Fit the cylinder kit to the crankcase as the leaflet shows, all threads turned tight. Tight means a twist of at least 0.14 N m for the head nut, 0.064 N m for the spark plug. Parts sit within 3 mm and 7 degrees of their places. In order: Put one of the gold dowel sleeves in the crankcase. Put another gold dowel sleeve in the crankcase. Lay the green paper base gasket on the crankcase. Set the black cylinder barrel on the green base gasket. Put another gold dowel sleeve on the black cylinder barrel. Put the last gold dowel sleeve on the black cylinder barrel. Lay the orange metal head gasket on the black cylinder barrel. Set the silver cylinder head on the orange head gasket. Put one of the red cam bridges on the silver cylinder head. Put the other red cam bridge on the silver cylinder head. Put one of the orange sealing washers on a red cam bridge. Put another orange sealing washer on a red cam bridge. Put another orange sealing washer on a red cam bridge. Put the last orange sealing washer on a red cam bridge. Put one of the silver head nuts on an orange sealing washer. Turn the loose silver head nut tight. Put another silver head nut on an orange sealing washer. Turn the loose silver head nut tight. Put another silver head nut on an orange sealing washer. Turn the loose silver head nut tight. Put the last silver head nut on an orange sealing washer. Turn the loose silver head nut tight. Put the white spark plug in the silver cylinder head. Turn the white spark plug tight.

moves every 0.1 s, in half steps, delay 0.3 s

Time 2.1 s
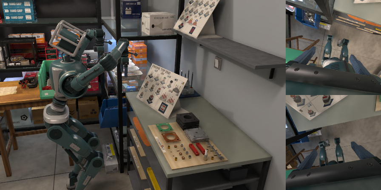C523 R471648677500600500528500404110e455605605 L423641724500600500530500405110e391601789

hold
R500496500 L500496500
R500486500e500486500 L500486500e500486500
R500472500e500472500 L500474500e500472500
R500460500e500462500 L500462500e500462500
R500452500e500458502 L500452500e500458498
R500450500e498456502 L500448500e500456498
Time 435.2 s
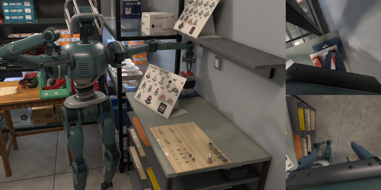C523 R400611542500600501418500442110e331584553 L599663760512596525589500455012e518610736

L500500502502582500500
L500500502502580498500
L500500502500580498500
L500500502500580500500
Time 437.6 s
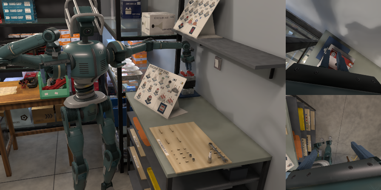C523 R400611542500600500418500442110e331584553 L599663760518596521575500433021e515609739

L498502498500434502500
L498502498500476500500
L500500502
L500500502500506500500
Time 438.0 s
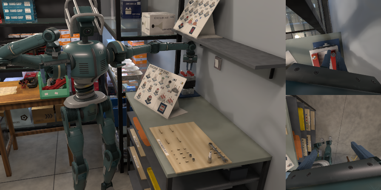C523 R400611542500600500418500442110e331584553 L598663760500596528600500498013e526611727

L500500502500534500500
L502500502500564498500
L502500502500578498500e454494555
L502500502500582500500
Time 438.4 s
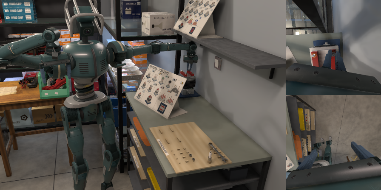C523 R400611542500600501418500442110e331584553 L598663760503596528599500489012e524611729

L502500502502582500500
L502500502502580498500
L502500502500580498500
L502500502500580498500
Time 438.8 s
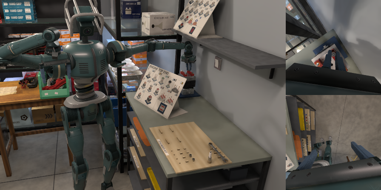C523 R400611542500600501418500442110e331584553 L599664760518596521577500436012e515610739

L500500502500580498500
L500500502502582498500
L500500502502582498500
L500500502502580498500
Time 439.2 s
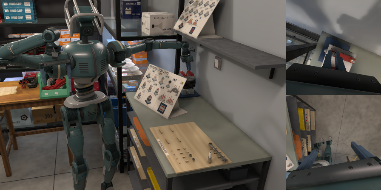C523 R400611542500600501418500442110e331584553 L599664759527596507528499404012e511610742

L500498502502580498500
L500498502502576498500
L500498502502548498500
hold
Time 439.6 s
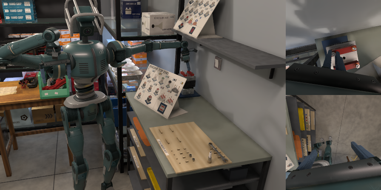C523 R400611542500600500418500442110e331584553 L599664759526596491468500405012e513612740

hold
L500498502500500500500
hold
hold
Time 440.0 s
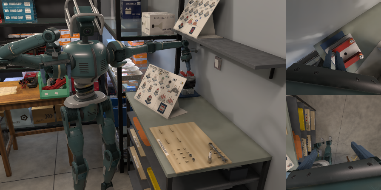C523 R400611542500600500418500442110e331584553 L599664759524596486449500414012e517612737

hold
L500498504500498500509
hold
hold
L502500498
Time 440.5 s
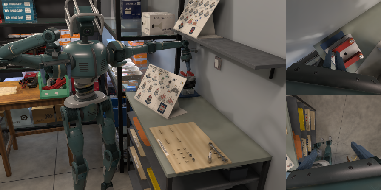C523 R400611542500600500418500442110e331584553 L599664759524596486449500414013e517612737

L502500498500494500500
L502500500500462500500
L500500502500426502500
L498500502500406502500
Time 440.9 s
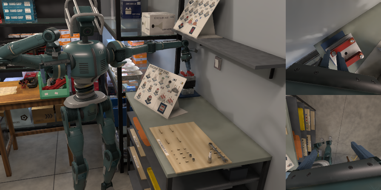C523 R400611542500600500418500442110e331584553 L599664759524596486450500413021e517612737

L500500502500398500500e483494519
L500502502500392500500
L500502502498388500500
L500500500498388502500
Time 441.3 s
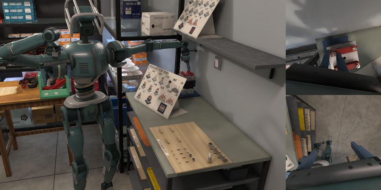C523 R400611542500600500418500442110e331584553 L599664760527596501502501400021e511611742

L498500500498386502500
L498500500500386500500
L498500500500388500500
L498500500500412502488
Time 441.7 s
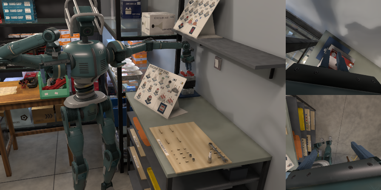C523 R400611542500600500418500442110e331584553 L599663760518596521575500433021e516609738

L498502498500456502500
hold
L500500502
L500500502500520498500
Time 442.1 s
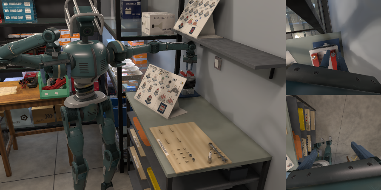C523 R400611542500600500418500442110e331584553 L598664760500596528600500498014e526611726

L502500502500550498500
L502500502500572498500
L502500502500580500500e456500547
L502500502500582500500
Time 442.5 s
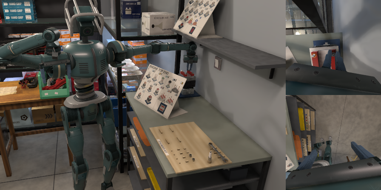C523 R400611542500600501418500442110e331584553 L598664760503596528599500489012e522610731

L502500502500582498500
L502500502502580498500
L502500502502580498500
L502500502500582498500
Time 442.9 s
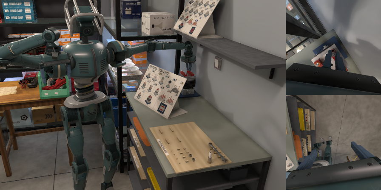C523 R400611542500600501418500442110e331584553 L599664760518596521577500436012e514610739

L500500502500582498500
L500500502502580498500
L500498502502580498500
L500498502502582498500
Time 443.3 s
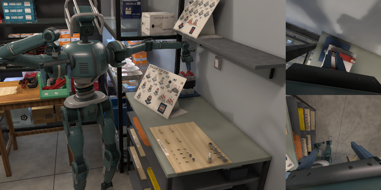C523 R400611542500600501418500442110e331584553 L599664759527596507527499404012e511611743

L500498502502582498500
L500498502502562498500
L500498502502530498500
L502498504500510498510
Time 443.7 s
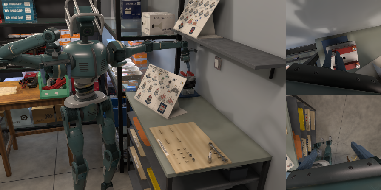C523 R400611542500600500418500442110e331584553 L599664759526596491468499405012e515613739

L502496504500502498509
hold
hold
L500502500500480500500
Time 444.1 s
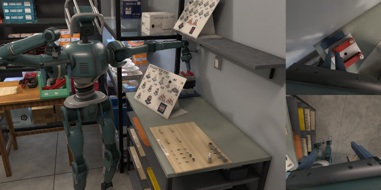C523 R400611542500600500418500442110e331584553 L599664759524596485449500414018e518612736

L500502500500442502500
L500500502500414502500
L500500502500400502500
L500502502498394502500
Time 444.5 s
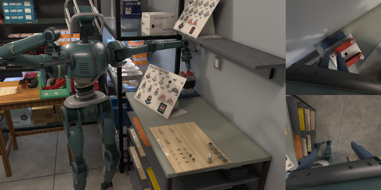C523 R400611542500600500418500442110e331584553 L599664760525596489459500409021e514612740

L500502500498390500500
L500500500500388500500
L498500502500388502500
L498500502500386502500
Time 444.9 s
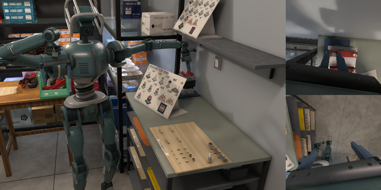C523 R400611542500600500418500442110e331584553 L599664760526596509532500405021e511610742

L498500500500386500500
L498500498500394500488
L498500498500434500500
L498502498500476500500
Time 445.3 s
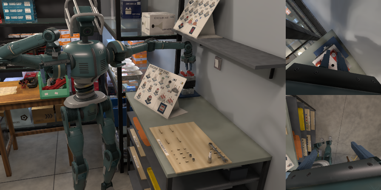C523 R400611542500600500418500442110e331584553 L599664760511596526592501460021e520609733

hold
L500500502500506500500
L502500502500534500500
L502500502500564500500
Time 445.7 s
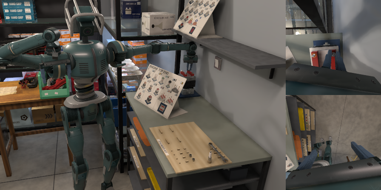C523 R400611542500600500418500442110e331584553 L598664760500596528600500500013e526611727

L502502502500580498500e456496555
L502502502500582498500
L502500502500582500500
L502500502500582500500
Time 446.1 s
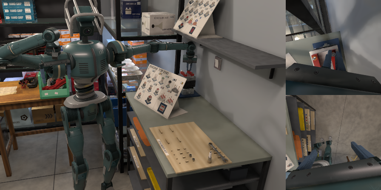C523 R400611542500600501418500442110e331585553 L599664760508596527595500469012e519609735

L502500502500582498500
L500500502500582498500
L500500502502582498500
L500500502502580498500
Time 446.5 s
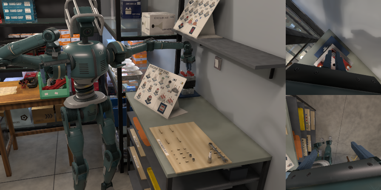C523 R400611542500600501418500442110e332585553 L599664760522596517561500421012e512609741

L500498502502580498500
L500498502502582498500
L500498502502582498500
L500498502502576498500
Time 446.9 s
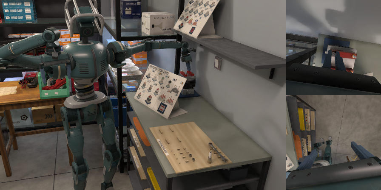C523 R400611542500600501418500442110e332585553 L599664759528596501506500400012e511611742

L500498502500548498500
L500498502500518498500
hold
hold
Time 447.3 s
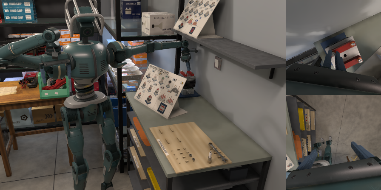C523 R400611542500600500418500442110e332585553 L599664759524596487452499412012e517613736

hold
L500496504502500500509
hold
hold
hold
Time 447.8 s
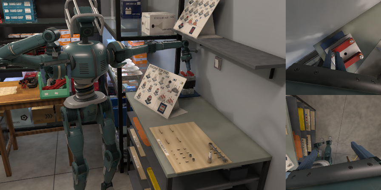C523 R400611542500600500418500442110e332585553 L599664759523596486449499414012e518612736

L502500500500494498500
L502502500500460500500
L500502502498426502500
L500500502498406502500
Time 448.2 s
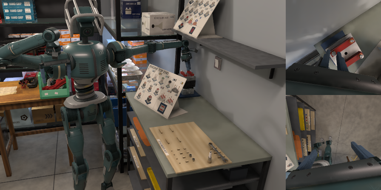C523 R400611542500600500418500442110e332585553 L599664759523596486449500414021e517612737

L500500502500398502500
L500502500500392500500
L498502502500388500500e506494494
L498500502498388502500
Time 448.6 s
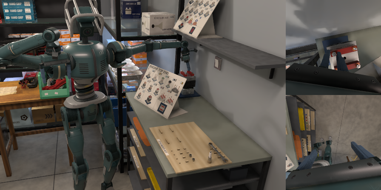C523 R400611542500600500418500442110e332585553 L599664760527596501502500400021e511610742

L500500500498386502500
L498502500500386502500
L498500500500388500500
L498500500500412500488
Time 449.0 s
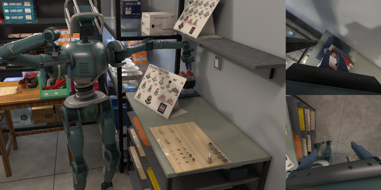C523 R400611542500600500418500442110e331584553 L599664760518596520575500433021e516609738

L498502498502456500500
hold
L500500502500500500500
L500500502500518500500
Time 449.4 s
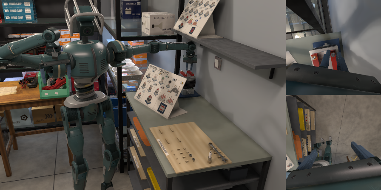C523 R400611542500600500418500442110e331584553 L598664760501596528600500498014e525611727

L502500502500550500500
L502500502500574500500
L502500502500580498500
L502500502500580498500
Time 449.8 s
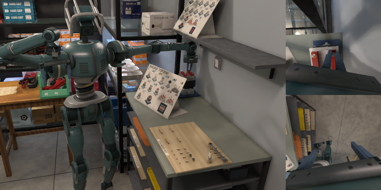C523 R400611542500600501418500442110e331584553 L598664760503596528599500490012e523610731

L502500502500582500500e466506532
L502500502500582500500
L502500502500580498500
L500500502500580498500
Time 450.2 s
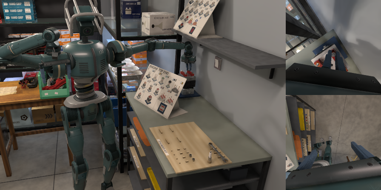C523 R400611542500600501418500442110e331584553 L599664760518596522577500436012e514609739

L500498502502582498500
L500498502502582498500
L500498502502580498500
L500498502502580498500
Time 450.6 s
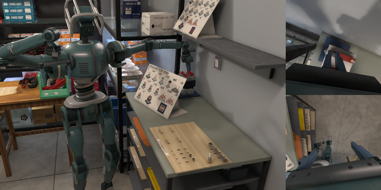C523 R400611542500600501418500442110e331584553 L599664759527596507528499404012e511610742

L500496502502580498500
L500496502502564498500
L500496502500532498500
L500496504500508498510
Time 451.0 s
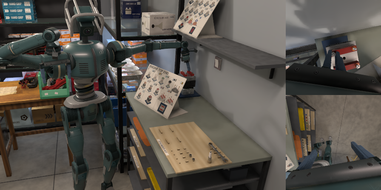C523 R400611542500600500418500442110e331584553 L599664759526596491469500405012e515612739

L500496504500500498509
hold
L502500500
L502500500500480502500
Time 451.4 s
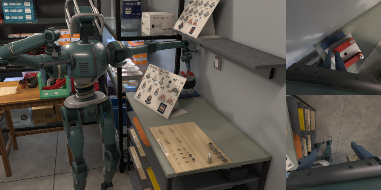C523 R400611542500600500418500442110e331584553 L599664759524596486449500414021e517612737

L502500500500442502500
L500502502500414502500
L498502502500402502500
L500500502500394500500
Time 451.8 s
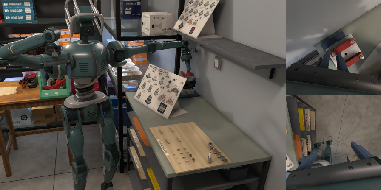C523 R400611542500600500418500442110e331584553 L599664759525596489459500409021e514612739

L500500502500390500500
L498502502498388502500
L500502500498386502500
L500500500500386500500
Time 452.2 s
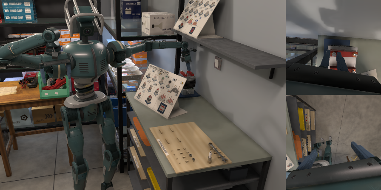C523 R400611542500600500418500442110e331584553 L599664760526596510532501405021e511609742

L498500500500388500500
L498500500500394500488
L498502500500434500500
L498502498500476502500
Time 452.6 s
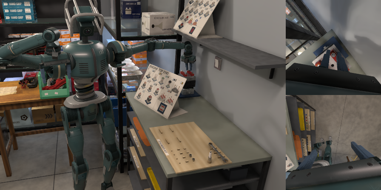C523 R400611542500600500418500442110e331584553 L599664760511596526592500460021e520609733

hold
L500500502500506500500
L502500502500534498500
L502500502500564498500
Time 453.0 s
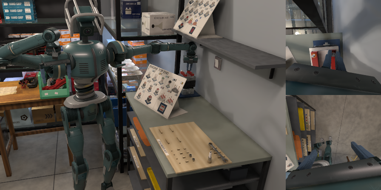C523 R400611542500600500418500442110e331584553 L598664760500596528600500499013e526611726

L502500502500578498500e456492555
L502500502502580500500
L502500502502580500500
L502500502500582498500
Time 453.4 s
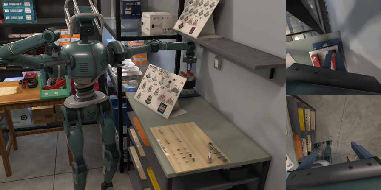C523 R400611542500600501418500442110e331584553 L599664760509596526595500468012e519609735

L502500502500582498500
L500498502500582498500
L500498502502582498500
L500498502502580498500
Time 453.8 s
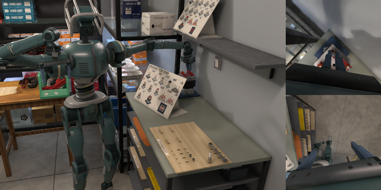C523 R400611542500600501418500442110e331584553 L599664760522596517561500420012e512609741

L500498502502580498500
L500498502502580498500
L500496502502582498500
L500496502500576498500
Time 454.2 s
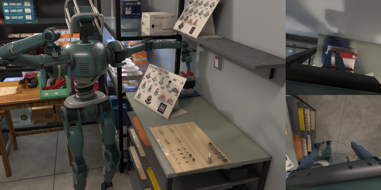C523 R400611542500600501418500442110e331584553 L599664759528596501505500400012e511611742

L500496502500548498500
hold
L500496504
hold
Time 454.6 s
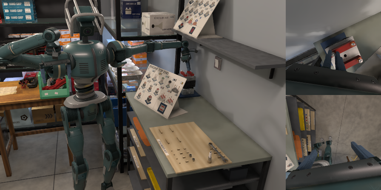C523 R400611542500600500418500442110e331584553 L599664759523596486452499412012e517612736

hold
hold
L500496504502500498509
hold
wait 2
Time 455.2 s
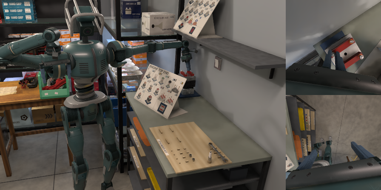C523 R400611542500600500418500442110e331584553 L599664759523596486449499414012e517612737

L502500500500494500500
L502500502500462502500
L500500502498426502500
L500500502500406500500
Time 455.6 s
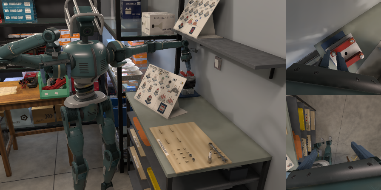C523 R400611542500600500418500442110e331584553 L599664759524596486449501414021e517612737

L500502502500396500500
L500502500498392502500
L500502500498390502500
L500502500500388502500
